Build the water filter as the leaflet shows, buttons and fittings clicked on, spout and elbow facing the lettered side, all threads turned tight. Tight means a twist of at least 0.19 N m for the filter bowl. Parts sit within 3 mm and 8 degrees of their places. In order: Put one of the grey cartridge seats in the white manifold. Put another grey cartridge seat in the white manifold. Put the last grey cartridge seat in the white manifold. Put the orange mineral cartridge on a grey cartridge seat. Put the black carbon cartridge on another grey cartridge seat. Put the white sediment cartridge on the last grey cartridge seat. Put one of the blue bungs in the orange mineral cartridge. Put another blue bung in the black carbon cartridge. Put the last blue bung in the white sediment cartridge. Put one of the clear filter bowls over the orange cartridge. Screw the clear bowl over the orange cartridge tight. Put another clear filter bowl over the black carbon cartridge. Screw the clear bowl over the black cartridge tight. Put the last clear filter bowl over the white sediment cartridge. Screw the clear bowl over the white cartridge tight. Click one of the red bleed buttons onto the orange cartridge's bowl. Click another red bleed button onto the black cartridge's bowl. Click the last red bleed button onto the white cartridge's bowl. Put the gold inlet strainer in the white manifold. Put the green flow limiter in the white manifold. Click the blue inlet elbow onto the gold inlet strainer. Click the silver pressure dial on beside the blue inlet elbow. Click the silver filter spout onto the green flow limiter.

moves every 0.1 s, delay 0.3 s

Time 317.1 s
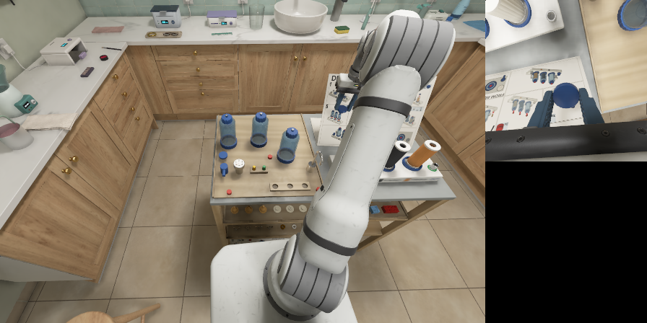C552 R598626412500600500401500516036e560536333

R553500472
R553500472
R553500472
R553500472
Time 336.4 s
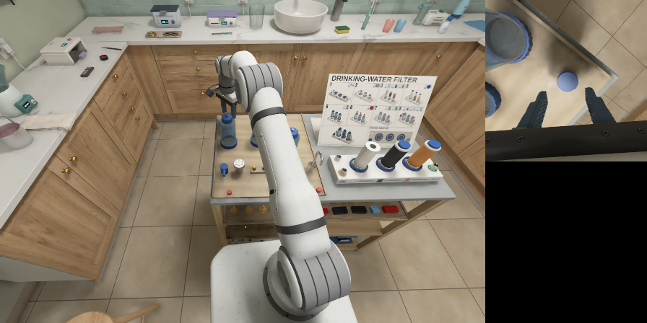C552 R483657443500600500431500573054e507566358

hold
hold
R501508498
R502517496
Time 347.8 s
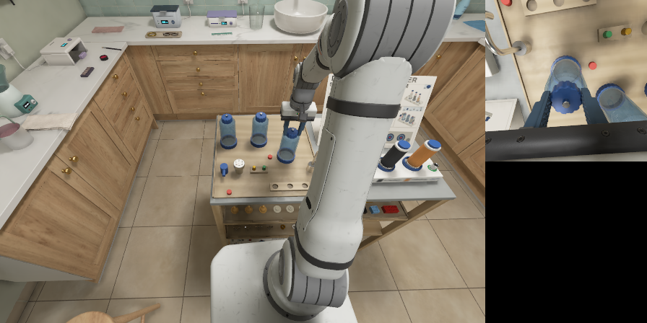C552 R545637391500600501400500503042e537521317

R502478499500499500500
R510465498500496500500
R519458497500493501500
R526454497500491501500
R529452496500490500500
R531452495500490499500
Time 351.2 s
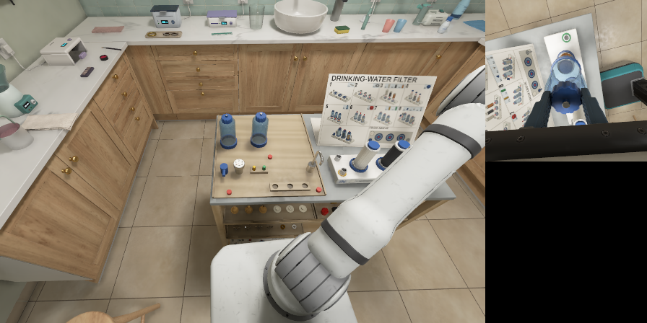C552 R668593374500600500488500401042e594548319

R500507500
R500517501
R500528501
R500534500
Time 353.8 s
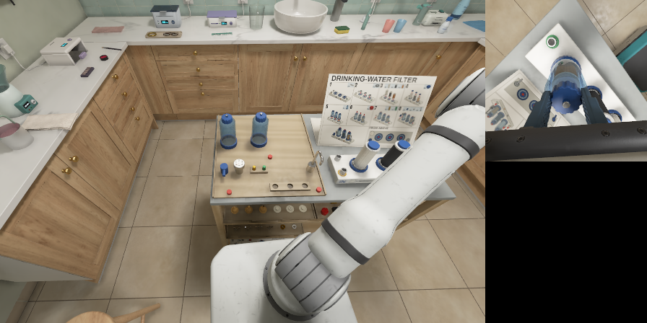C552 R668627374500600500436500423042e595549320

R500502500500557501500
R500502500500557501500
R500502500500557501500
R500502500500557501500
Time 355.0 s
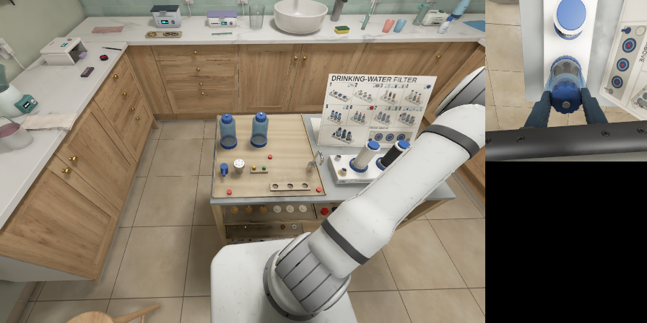C552 R668627374501600500491500600042e594549320

R500502500501557501500
R500501500501557501500
R500501500500557501500
R500501500500557501500
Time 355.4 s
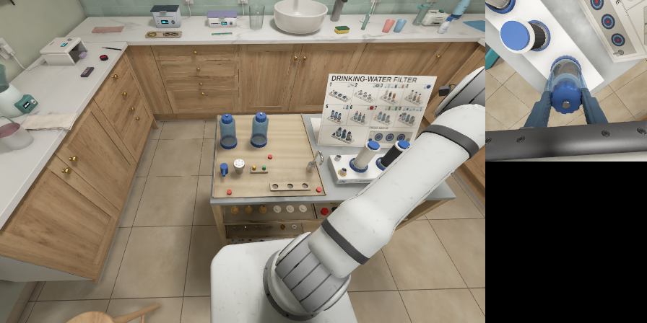C552 R668627374501600499564500577042e594549320

R500501500500556500500
R500501500500555500500
R500500500500551500500
R500500500500543500500
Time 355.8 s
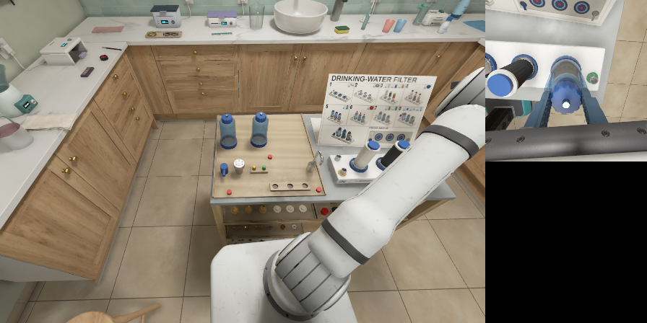C552 R668627374501600499598500518042e595549320

R500500500500526500500
R500500500500511500500
hold
hold
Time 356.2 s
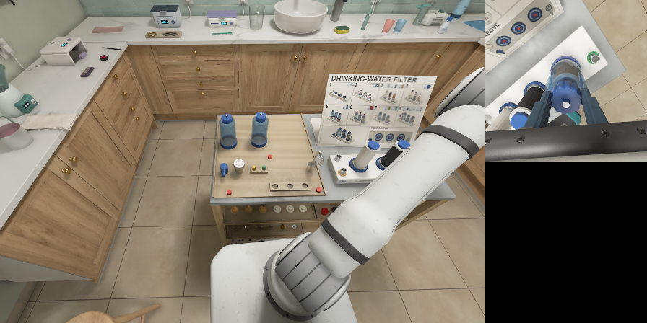C552 R668627374500600499585499447042e595549320

hold
R500500500500500500511
hold
hold
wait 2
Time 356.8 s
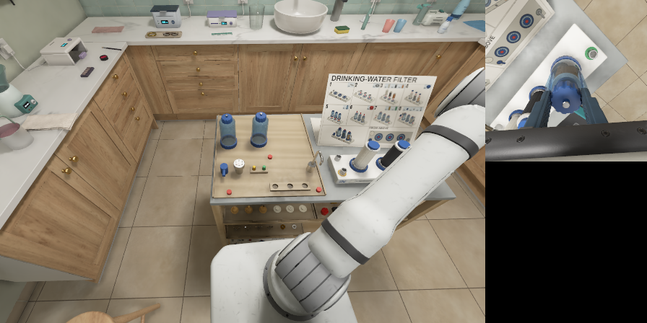C552 R668627374500600499575499434042e595549320

hold
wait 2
R500499500501483500500
R500499500501465500500
R500499499500451500500
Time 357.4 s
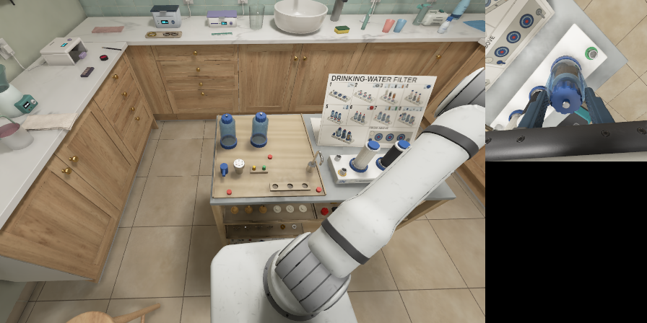C552 R668628374500600499575499434053e595549320

R500500500500446500500
R500500500500443500500
R500500500500442500500
R500500500500442500500
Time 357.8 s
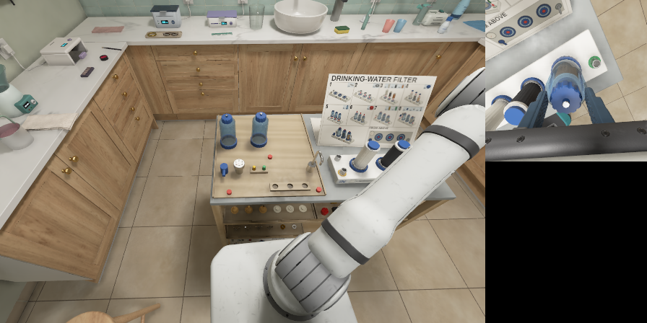C552 R668627374500600500595500469053e595549320

R500500500500442500500
R500500500500442500500
R500500500500442500500
R500500500501442500500
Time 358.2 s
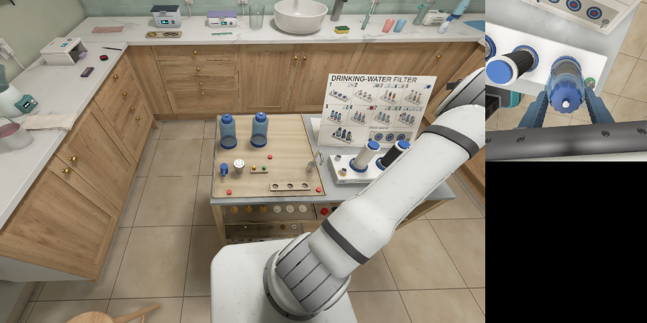C552 R668627374500600500593500537053e595549320

R500500500501442500500
R500499499500442500500
R500500499500443500500
R500500500500443500500
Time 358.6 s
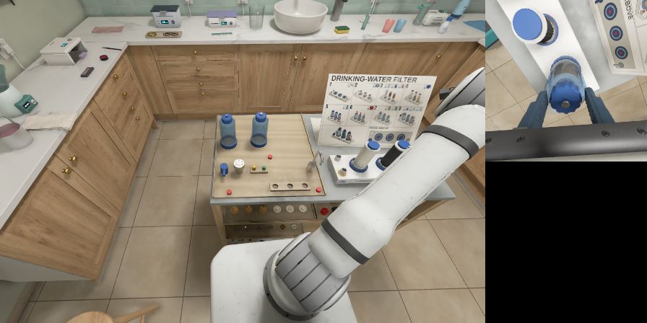C552 R668628374500600500527500596053e595549320

R500500500500442500500
R500499500500442500500
R500500500500442500500
R500500500500442500500
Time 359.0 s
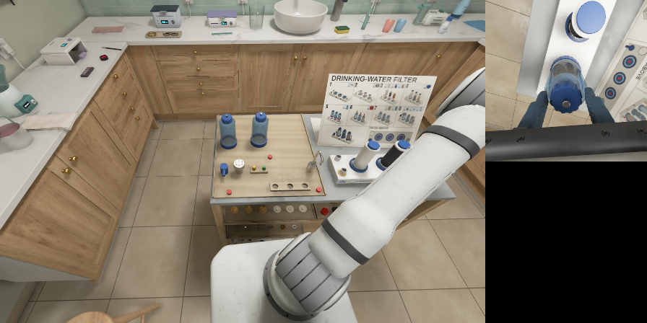C552 R668628374500600501449499586053e595549320

R500500500500442499500
R500500500501442500500
R500499500501442500500
R500500500500442500500
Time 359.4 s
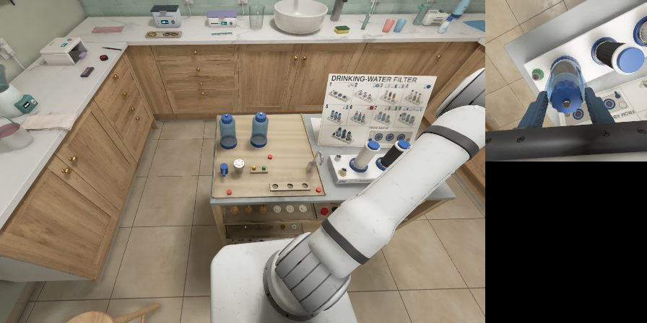C552 R668627374500600500405500532053e595549320

R500500500500442499500
R499500500500442500500
R500499499501443500500
R500499500501443500500
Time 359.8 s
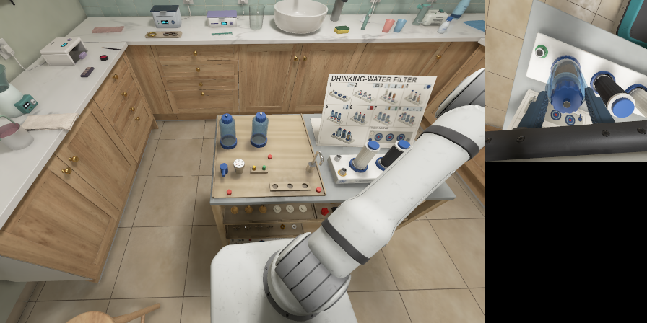C552 R668627374500600500417500445053e595549320

R500500500500443500500
R500500500500447500500
R500500500500456500500
R500499500501473500500
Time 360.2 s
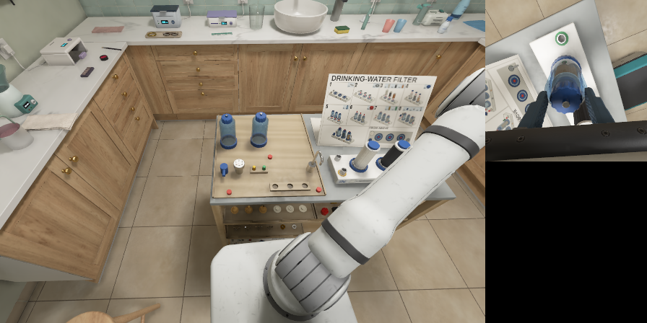C552 R668627374500600500482500402053e595549320

R500500500
R500500500500498500500
hold
hold
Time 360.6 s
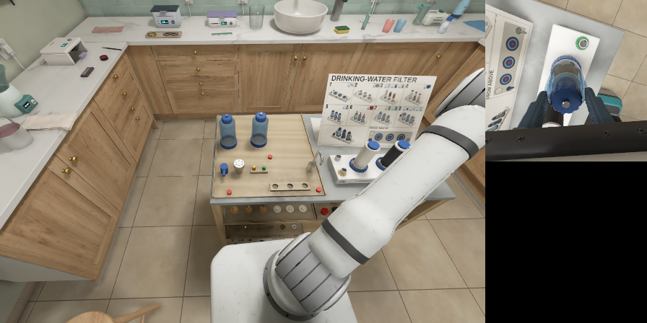C552 R668627374500600500541500409053e595549320

R500500500500500500481
hold
hold
hold
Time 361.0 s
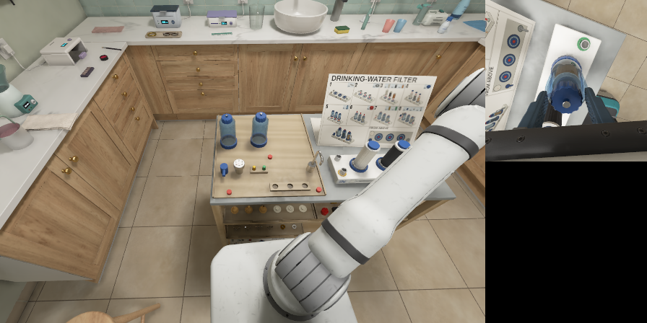C552 R668627374500600500543500410053e595549320

hold
hold
R500500500500510500492
R500500500500526500500
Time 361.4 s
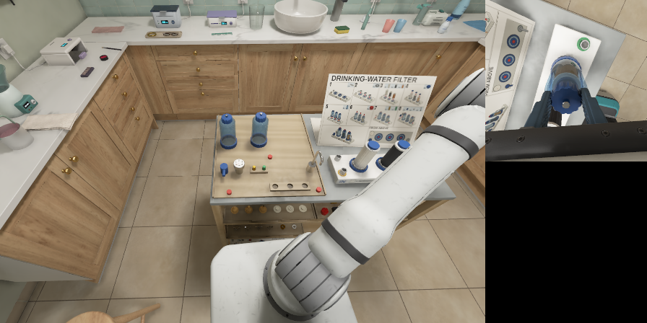C552 R668627374500600500543500410041e595549320

R500500500500541500500
R500500500500551500500
R500500500500556500500
R500500500500558500500
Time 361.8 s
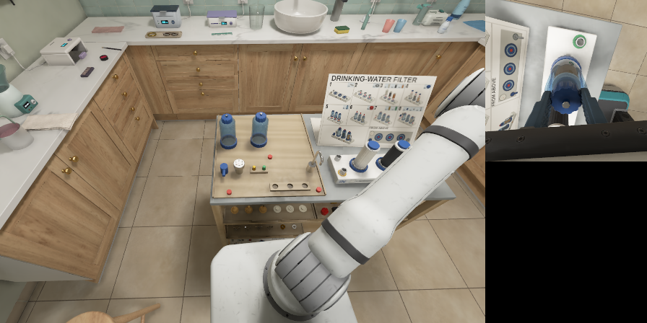C552 R668627374500600500529500404041e595549320

R500500500499558500500
R500500500499558500500
R500500500499557500500
R500500500499557501500
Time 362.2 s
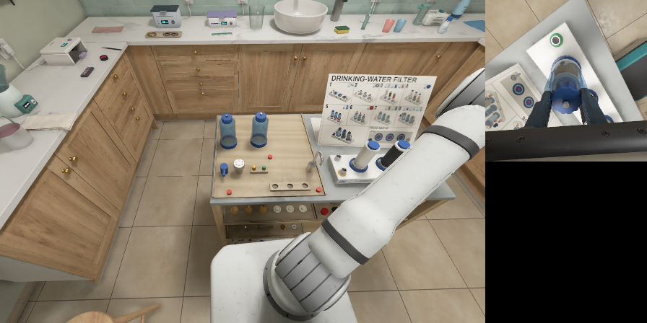C552 R668628374500600500447500415041e595549320

R500500501499558501500
R500500501499558501500
R500500501500558501500
R500500501500558501500
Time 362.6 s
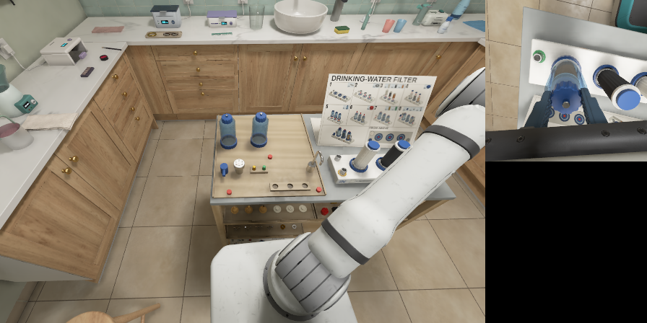C552 R668628374500600501405500470041e595549320

R500500501500558501500
R500500501500558501500
R500500501500558501500
R500500500500558501500
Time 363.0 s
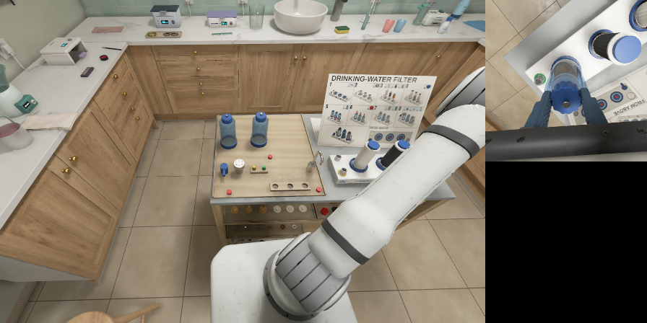C552 R668628374501600500418501557041e595549320

R500500500500558501500
R501500500500558501500
R501500500501558501500
R501500500501558501500
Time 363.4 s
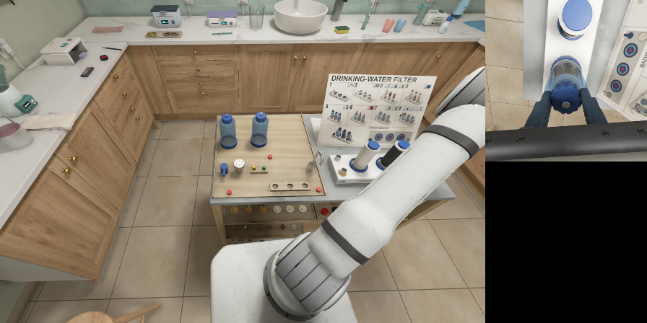C552 R668628374501600500485500599041e594549320

R501500500500558501500
R500500500500558500500
R500500500500558500500
R500500500500558500500
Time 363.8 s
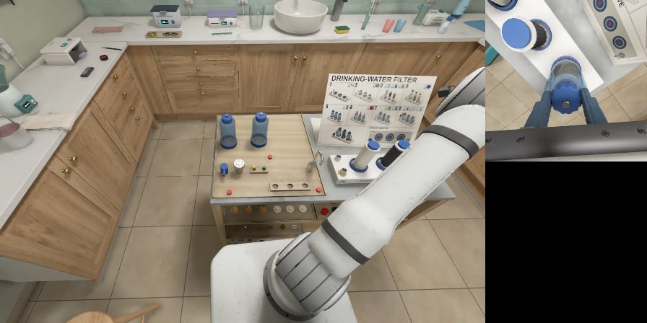C552 R668628374501600500561500579041e595549320

R500500500500557500500
R500500500500557500500
R500500500500555500500
R500500500500550500500
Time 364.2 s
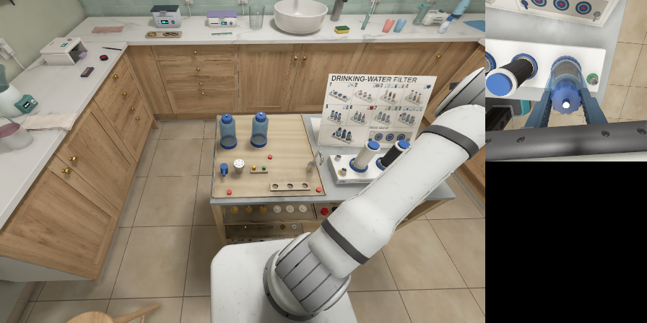C552 R668628374500600500600500510041e595549320

R500500500500536500500
R500500500500518500500
hold
hold
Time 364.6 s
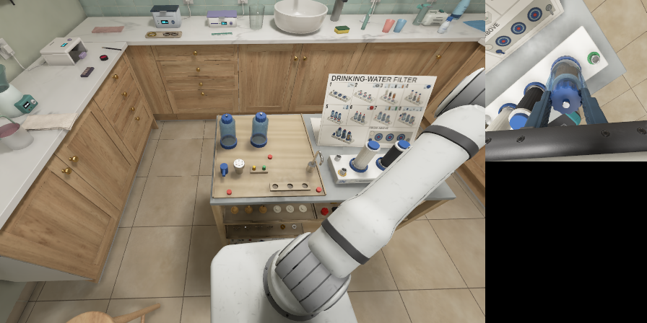C552 R668628374500600500585500447041e595549320

R500500500500500500512
hold
hold
hold
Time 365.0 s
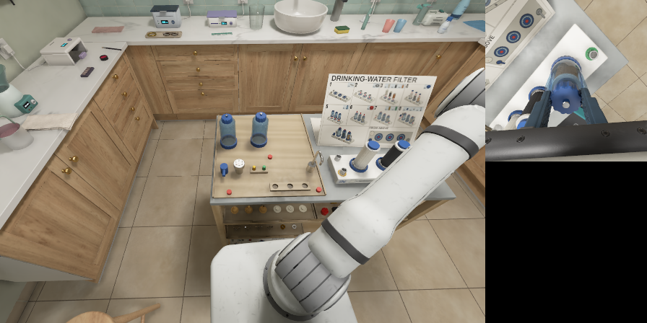C552 R668628374500600500575500434041e595549320

R500499500500497500500
R500499500500484500500
R500500500500468500500
R500500500500454500500
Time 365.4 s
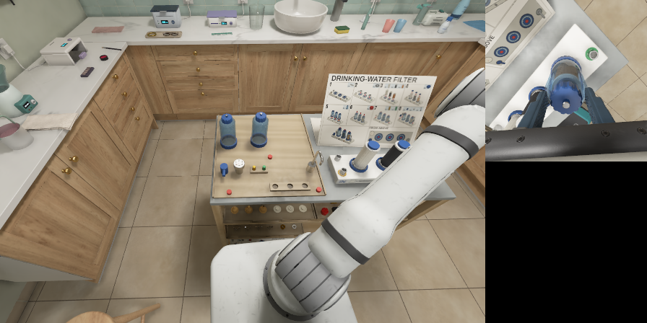C552 R668628374500600500576500434053e595549320

R500500500500447500500
R500500499501444500500
R500500499501444500500
R500499499500444500500
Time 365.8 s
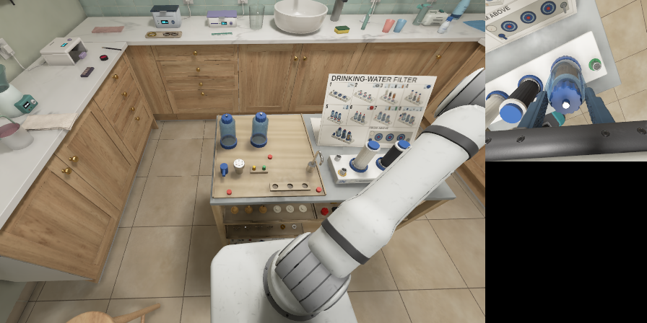C552 R668628374500600499597500477053e595549320

R500499500500444500500
R499500501500443500500
R500500500500443500500
R500500500500444500500
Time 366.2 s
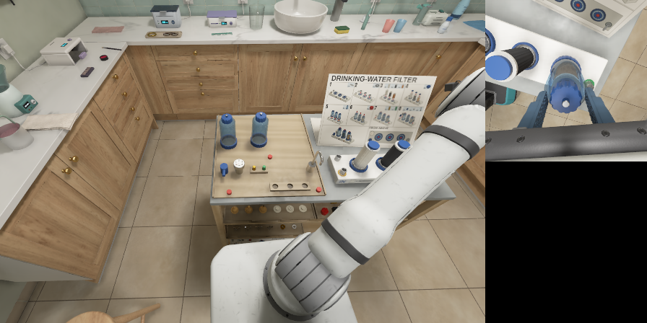C552 R668628374501600500585500552053e595549320

R500500500500444500500
R500500500500444500500
R500500500500443500500
R500500500500443500500
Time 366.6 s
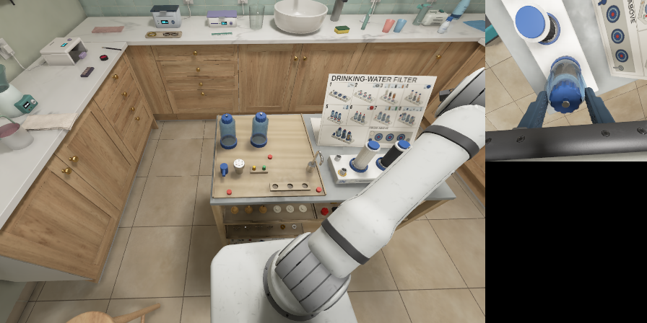C552 R668628374500600500523500597053e595549320

R500500500500444500500
R500499499500444500500
R500499500500444500500
R500500500501444500500
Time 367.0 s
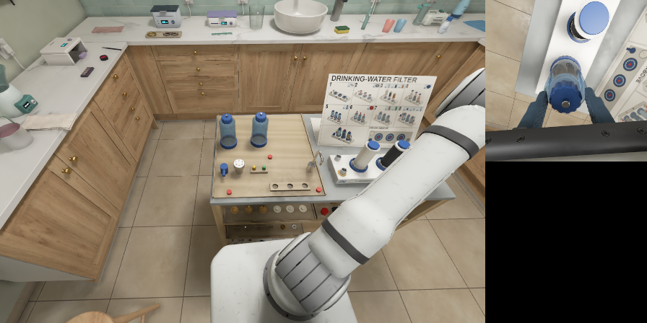C552 R668628374500600500455500589053e595549320

R500500500501443500500
R500500499500443500500
R500499500500444499500
R500500500500444500500
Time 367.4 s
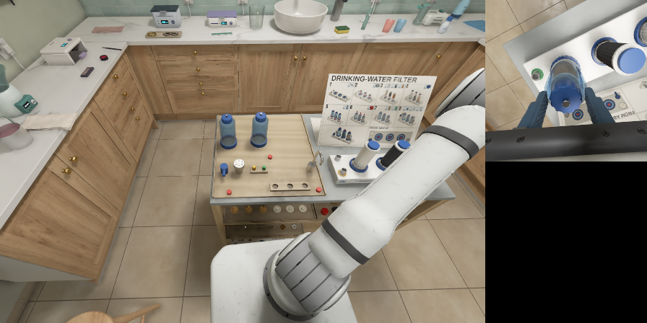C552 R668628374500600500402499522053e595549320

R500500500500444500500
R500500500500443500500
R500500500501443500500
R500499500501444500500
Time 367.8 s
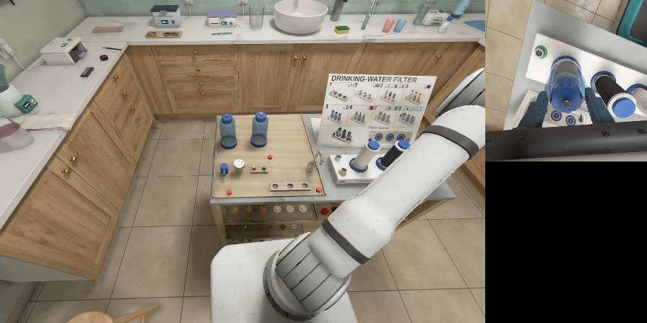C552 R668628374499600500416499446053e595549320

R500500499501445500500
R500500500500449499500
R500500500500455499500
R500499500500466500500
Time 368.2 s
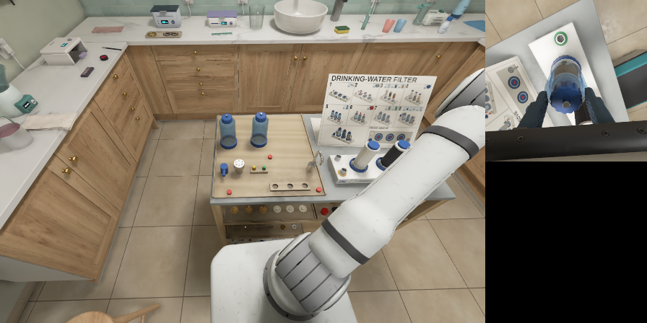C552 R668628374499600500479500402053e595550320

R500500500500476500500
R500500500500487500500
hold
hold
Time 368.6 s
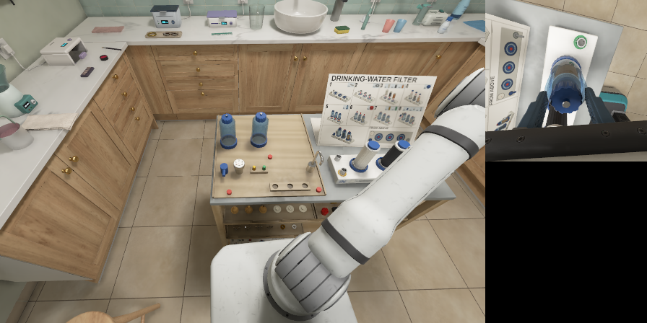C552 R668628374500600500535500406053e595549320

hold
R500500500500500500481
hold
hold
hold
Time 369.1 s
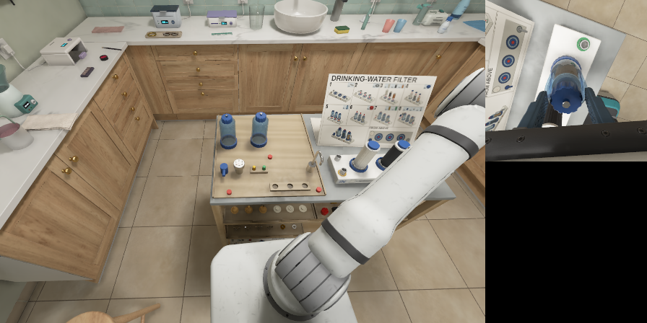C552 R668628374500600500542500409053e595549320

hold
hold
R500500500500509500500
R500500500500526500490
R500500500500541500500
